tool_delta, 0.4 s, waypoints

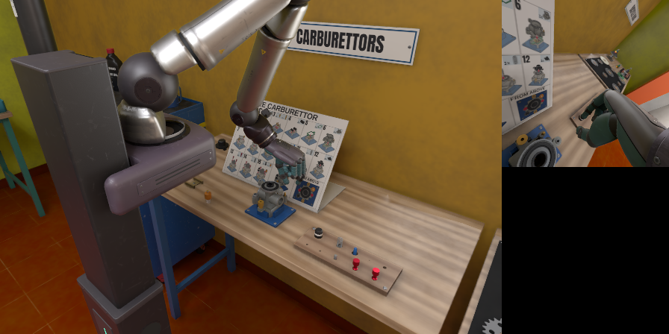R 106 507 830, 9 100 -2, 95 -9 -29, 8, tips 15 31 124, 16 63 125, 7 43 74, -10 41 66, -21 39 60. Base. Camera 657, -1 48 87, 100 2 0

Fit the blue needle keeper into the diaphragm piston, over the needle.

R430632557507502471501t500500500i500500500m500500500r500500500l500500500 B500500500
